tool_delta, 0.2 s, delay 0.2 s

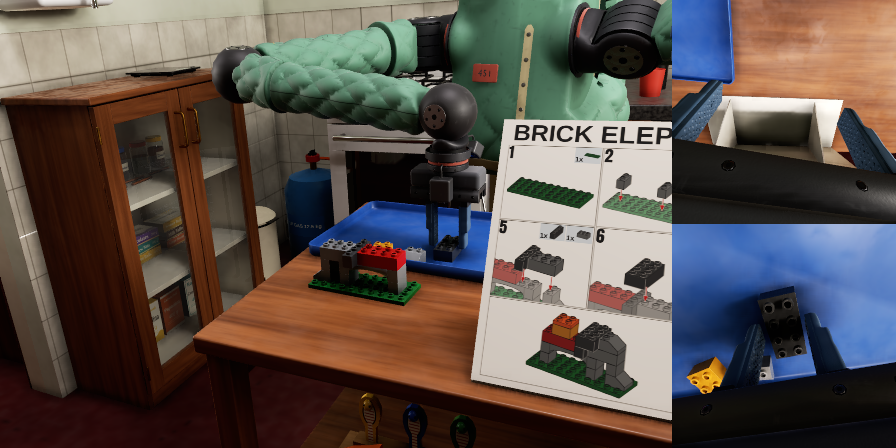R 160 368 912, 0 100 0, 89 0 -46, 39. L 485 81 760, 0 100 0, 80 0 -60, 110. Camera 400, -2 34 94, 100 7 0

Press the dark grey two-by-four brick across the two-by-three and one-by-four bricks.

R499500509500500500500 L500500500500500500500
